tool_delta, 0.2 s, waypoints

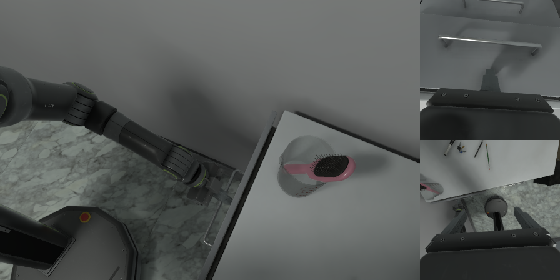R -23 453 -102, 0 100 0, -52 0 -85, 110. L 54 1057 258, 63 72 -29, 42 0 91, 0. Camera 1219, 1 92 39, 100 -1 0

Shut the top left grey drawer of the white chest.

R501500500 L480499516500498500501
